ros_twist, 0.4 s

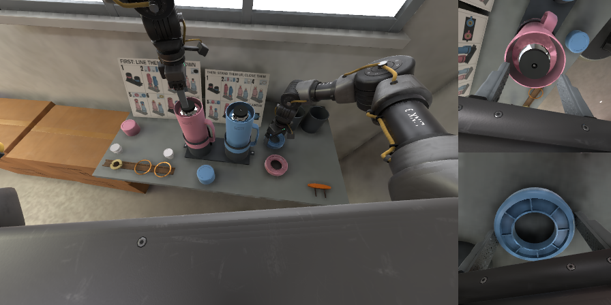R 564 -274 26, 0 0 -100, -43 90 0, 110. L 549 120 337, 0 0 -100, -100 -9 0, 70. Base. Camera 116 -4 694, 49 -3 -87, -6 -100 0

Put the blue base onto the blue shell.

right_twist: {linear: {x: 0.000, y: 0.000, z: -0.002}, angular: {x: 0.00, y: 0.00, z: -0.02}}
right_gripper: {position: 0.070}
left_twist: {linear: {x: 0.000, y: 0.000, z: 0.000}, angular: {x: 0.00, y: 0.00, z: 0.00}}
left_gripper: {position: 0.070}
cmd_vel: {linear: {x: 0.000, y: 0.000}, angular: {z: 0.000}}
